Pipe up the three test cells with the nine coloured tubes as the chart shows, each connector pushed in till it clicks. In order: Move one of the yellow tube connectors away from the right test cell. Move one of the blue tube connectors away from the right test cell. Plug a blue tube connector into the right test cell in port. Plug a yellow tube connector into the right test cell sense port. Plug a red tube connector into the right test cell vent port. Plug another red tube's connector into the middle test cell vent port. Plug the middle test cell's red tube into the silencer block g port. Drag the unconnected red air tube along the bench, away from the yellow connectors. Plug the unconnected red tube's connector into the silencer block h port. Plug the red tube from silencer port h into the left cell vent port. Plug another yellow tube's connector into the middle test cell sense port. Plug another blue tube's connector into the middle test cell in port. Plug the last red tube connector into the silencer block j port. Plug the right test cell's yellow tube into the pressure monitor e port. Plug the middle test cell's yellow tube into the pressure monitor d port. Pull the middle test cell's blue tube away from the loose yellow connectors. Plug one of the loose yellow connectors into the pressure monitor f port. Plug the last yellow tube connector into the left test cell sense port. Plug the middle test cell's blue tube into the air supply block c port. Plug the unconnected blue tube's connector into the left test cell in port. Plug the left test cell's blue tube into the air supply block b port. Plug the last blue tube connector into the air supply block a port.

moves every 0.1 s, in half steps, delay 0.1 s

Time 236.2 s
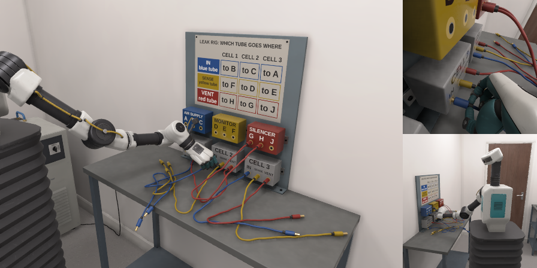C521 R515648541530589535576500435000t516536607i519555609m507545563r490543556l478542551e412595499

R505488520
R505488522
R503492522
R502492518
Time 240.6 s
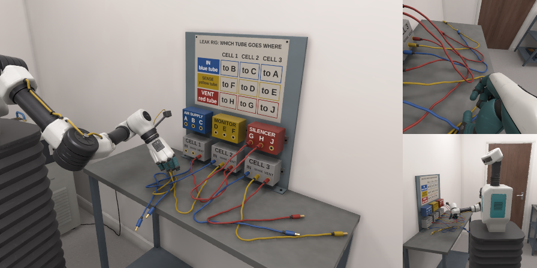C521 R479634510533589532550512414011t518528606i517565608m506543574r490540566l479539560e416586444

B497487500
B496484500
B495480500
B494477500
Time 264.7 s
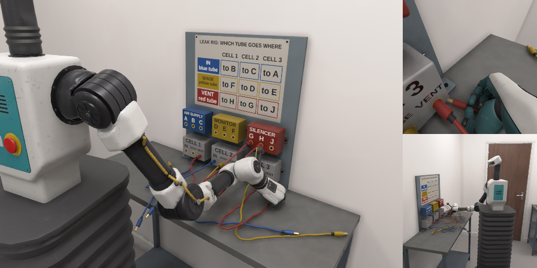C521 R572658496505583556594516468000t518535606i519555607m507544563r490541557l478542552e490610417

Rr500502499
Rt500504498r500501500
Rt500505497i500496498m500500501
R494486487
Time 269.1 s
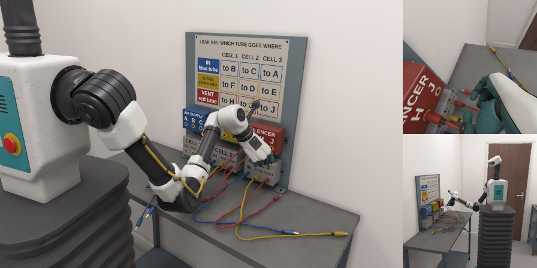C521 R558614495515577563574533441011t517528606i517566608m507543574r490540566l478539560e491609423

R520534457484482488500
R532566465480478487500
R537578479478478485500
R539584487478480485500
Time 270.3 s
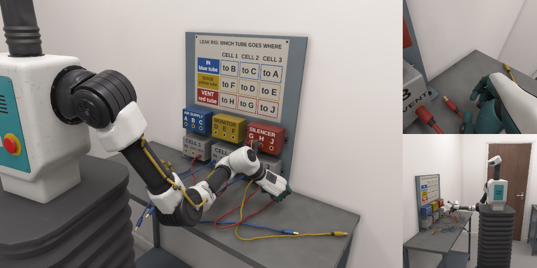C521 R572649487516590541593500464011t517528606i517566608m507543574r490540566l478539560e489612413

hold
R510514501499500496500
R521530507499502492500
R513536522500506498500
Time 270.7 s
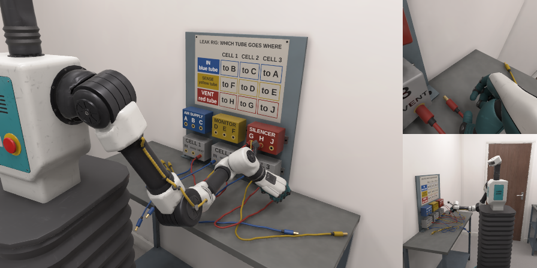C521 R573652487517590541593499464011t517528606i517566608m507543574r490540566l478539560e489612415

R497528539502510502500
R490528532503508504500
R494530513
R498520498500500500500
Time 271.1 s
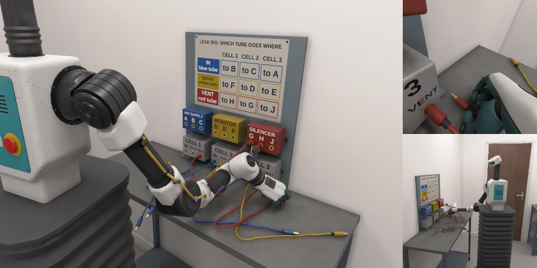C521 R574659492518590540591500459011t517528606i517566608m507543574r490540566l478539560e488610423

hold
hold
R498500498
hold
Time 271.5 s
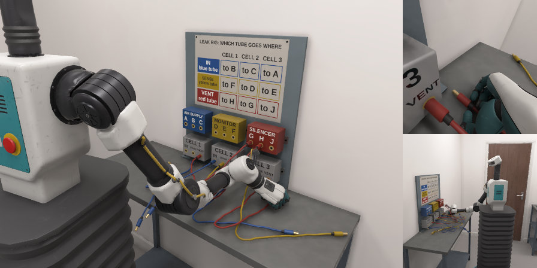C521 R574660492519589541591500459011t518528606i517565608m507543574r490540566l478539560e488610423

Rt500505500i501495500
hold
Ri501495500
Ri500495500
Ri500495500
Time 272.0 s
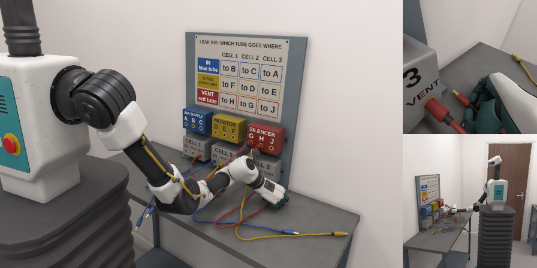C521 R574660492519589541591500459004t518533606i518560608m507543574r490540566l478539560e488610423

Rt500497500i500499500
Rt500501498i501498498m500500499r500500499l500500499
Rt500506497i501495496m500500497r500500497l501500497
Rt500508496i501493496
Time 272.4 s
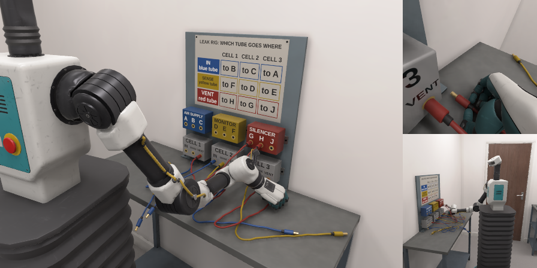C521 R574661492519589541591500459002t518533605i519558607m507543573r490540565l479539559e488610423

Rt500507497m500500497r500500497l501501497
Rt500505499i501494499m500500497r500500497l501501497
Rt500502500i501496500m500500497
Rm500500497r500500497l500500498
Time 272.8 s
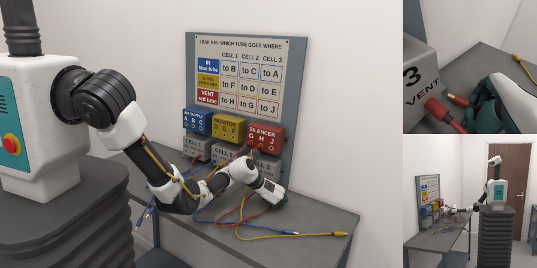C521 R574661492518589541591500459000t518535605i519556607m507543569r490540561l479540555e488610423

Rt500503499i500497499m500500497r500500497l500500498
Rt500504498i500496498m500500497l500500498
Rt500505498i501494497m500500497r500501498l500501498
R498494500t500506497i501494496m500500497
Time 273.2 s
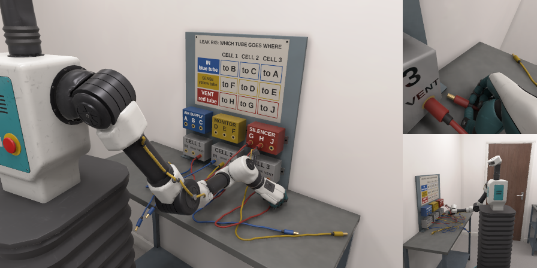C521 R574661492519589541591500459000t518535606i519556607m507543566r491540558l479540552e488610423

R498490500t500507496i501493496m500501498r499501499
R498482500t500506497i501494497m500501498r499501499l500501499
R498478498t500504498i501495498
R498482498t500503499i501496499m500501499r500501499
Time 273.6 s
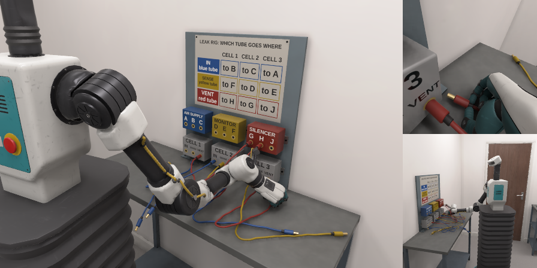C521 R574658492518590541591500459000t518535605i519556607m507544563r490542557l478541551e488610423

Rr500501499
Rt500504499m500500501r500501500
hold
hold
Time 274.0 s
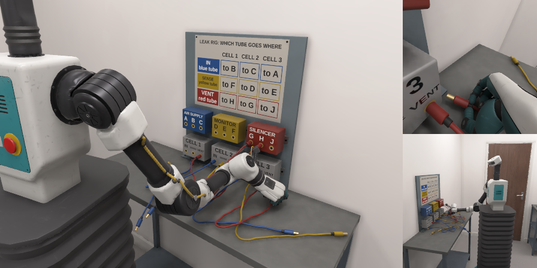C521 R574658492518590541591500459000t518535606i519555608m507545563r490542556l478542551e488610422

R494474485502502502500
R490452469504504501500
R485436454507506505500
R479432450511510509500t500505497i500494497
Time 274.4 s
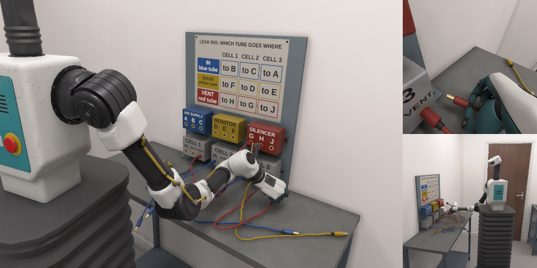C521 R572650487518589543590502457000t518535606i519555608m507545564r490543557l478542551e489612415

R469422466514514510500t501506497i501493497m500500499
R462414487516516512500t500507496i501493496
R457408508516514514500t501509496i502492496r500501499
R457408522516514514500i502491495
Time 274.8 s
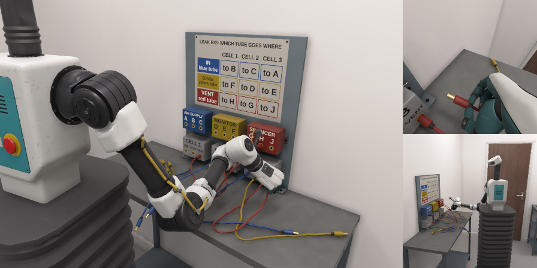C521 R566634483516585550585514449000t518535606i519555608m507545563r490543556l478542551e491612409

R458408530516514514500t501510495
R460410532518514512500
R465422537518514514500
R474442544516514514500t501508496i500492496
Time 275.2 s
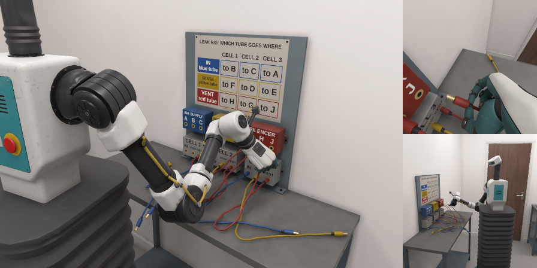C521 R558616490514579559577528443000t517536606i520554608m507545563r490543556l478542551e491610418

R491482540509510509500t501509495i500492495
R506518529t501506497i500494497
R508522513t501505498i501495498
R503508504502500500500i501496498
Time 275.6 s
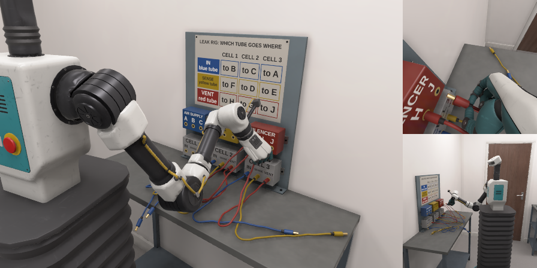C521 R558617497514578562573534441000t517535606i519554608m507545563r490543556l478542551e490609424

Rt501505498
Rm500500501
Rr500500501
R501498504498502502500
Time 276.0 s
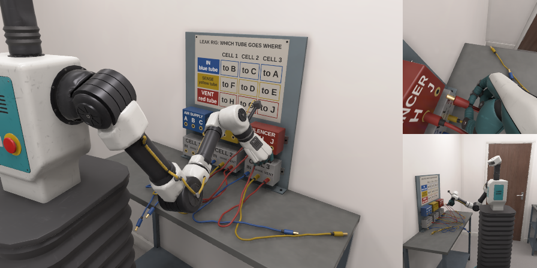C521 R558617496514577562573534441000t517535606i519555608m507545563r490543556l478542551e490609424

R505500509495504507500
R510500513491504511500
R510500513491504511500
R507498509495504507500
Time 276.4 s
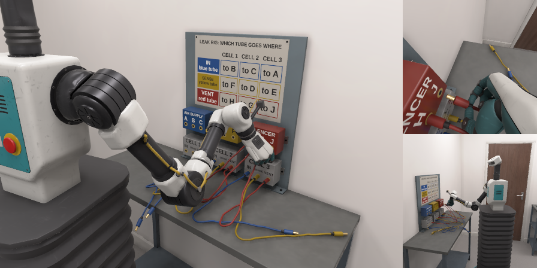C521 R560618499510581558570536438000t517535606i519555608m507545564r490543557l478542551e492606429

R503498504496502503500
R498496500
R496496499500500500500
hold
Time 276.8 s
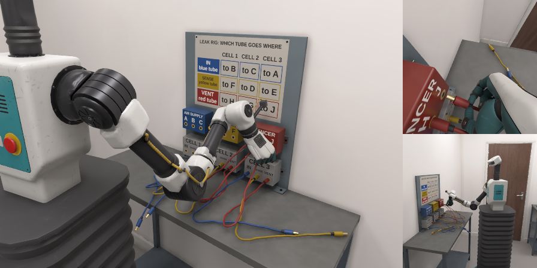C521 R560618499510582557569536437000t517535606i519555608m507545564r490543557l478542551e492605431

R498496498
R502498500
R504500501
R505500505
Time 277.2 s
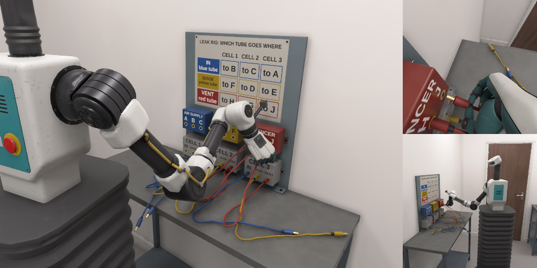C521 R561619499510582557568536437000t517535606i519555608m507545564r490543557l478542551e493604431

R503498506
R503496506
R503494506
R501488504495500507500
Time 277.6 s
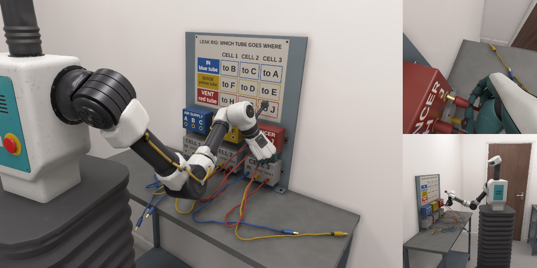C521 R562619501510582557568536437000t517535606i519555608m507545564r490543557l478542551e493603432

R498484502488500514500
R500480498480496519500
R502478498478492517500t501506497i501494497
R504480497485492510500t502507497m500500499r500500499
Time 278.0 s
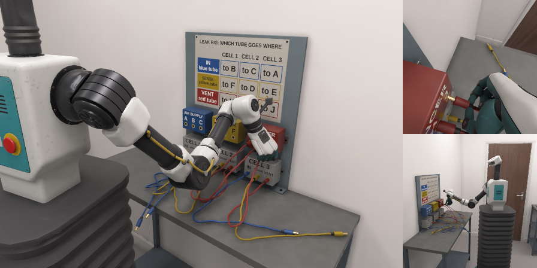C521 R562616500499588547566536434000t516535606i519555608m507545564r490543557l478542551e497597439

R502484500t502508497i501492496
R502488500502500500500t502509496i501492495
R502488502t502510495i502491495
hold
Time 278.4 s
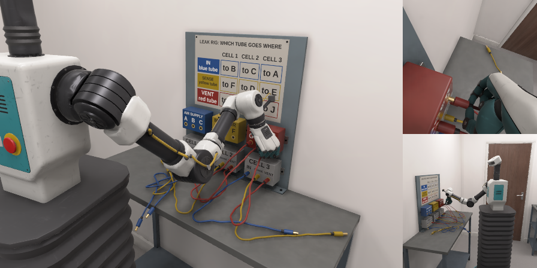C521 R563615500497589546566536435000t516536606i519555608m507545563r490543556l478542551e498596440

Ri502490495
Ri501490494
R500494502
hold
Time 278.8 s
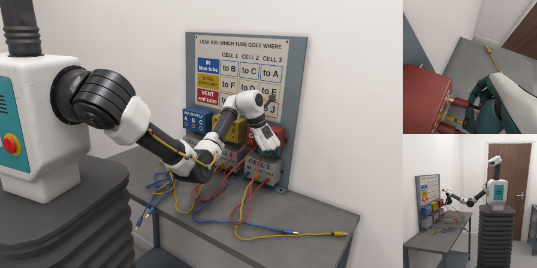C521 R563615500497589546566536434000t516536606i519555608m507545563r490543556l478542551e498596440

hold
R503492506
R506492511
R506492513
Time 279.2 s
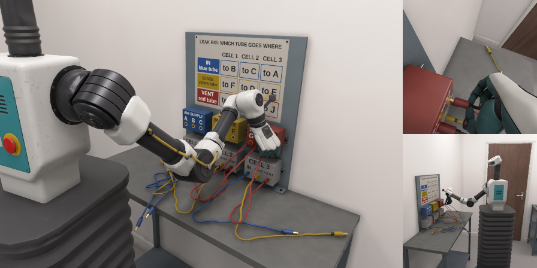C521 R564614501497589546566536434000t516536606i519555608m507545563r490543556l478542551e498595441

R506492513
R506490513502500498500
R504490516
R504492518
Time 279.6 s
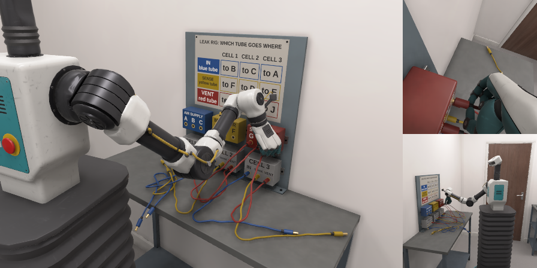C521 R564614501497589546566536434000t515536606i519555608m507545563r490543556l478542551e498594442

R507494519
hold
hold
R504494512
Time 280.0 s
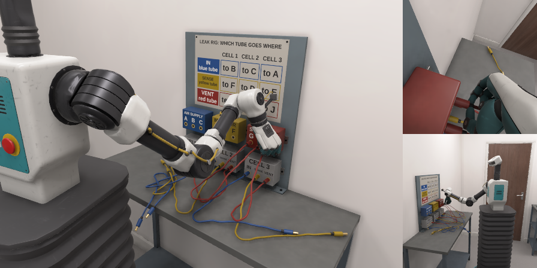C521 R564614502497589546566536434000t515536606i519555608m507545563r490543556l478542551e498593443

hold
hold
R501494506
R498496500t503506497i501494496m500500502r500499502l500499501
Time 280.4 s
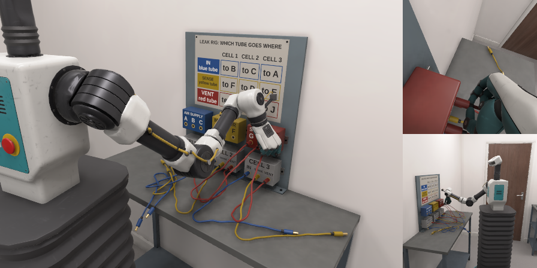C521 R564614502498589546566536434000t516536606i519555608m507545563r490543556l478542551e498593443

R498496500t503498500i500503498m500498507r500496504l501498506
Rt502493501i499509500m499500508r500498508l501498505
Rt502492501i499510500m499500509r500499507l500499504
Rt501492502i499509501r500500505
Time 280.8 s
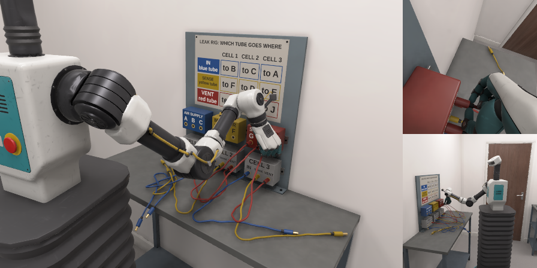C521 R565614503498589546566536435008t518531607i518563608m506544571r490540563l479539556e498594442

Rt500497500i499503500l500500502
Rt500500499
Rr500500501
Ri500499500l500500502
R497492496
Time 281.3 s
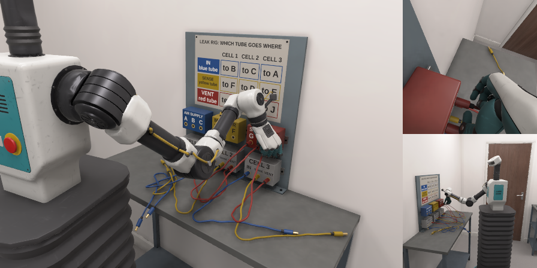C521 R565614503497589546566536435012t518528606i517566608m506544574r490540566l479539558e498594442

R500470486500504498500
R508448469501508494500
R525458444501516490500
R541486420498524488500
